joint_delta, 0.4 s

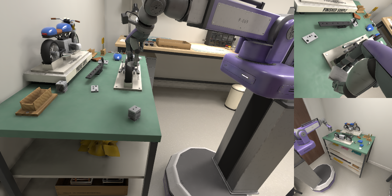R joints -14 94 39 -32 -89 78, 601 50 1030, -6 6 -100, 43 -90 -8, 25, tips 14 24 123, 24 63 123, 6 64 123, -8 28 64, -17 30 56. Torso joints 703. Base. Camera 603 656 1201, -11 -87 -48, -99 7 11

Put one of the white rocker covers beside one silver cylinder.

R390445503475596514485t503518495i499492498m500492497r500500499l500500501 B500500500
